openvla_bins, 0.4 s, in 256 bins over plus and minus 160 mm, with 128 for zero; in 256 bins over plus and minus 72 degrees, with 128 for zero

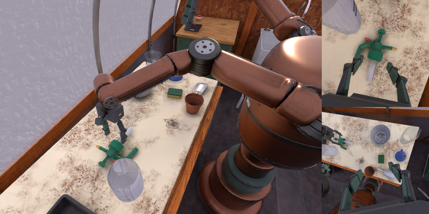R 119 -394 768, -22 75 62, -5 -64 76, 92. L -210 131 754, -5 77 63, -88 -33 34, 83. Camera 737, -1 -69 -72

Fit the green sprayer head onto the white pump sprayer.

128 128 128 128 128 128 170 128 160 153 128 128 128 153
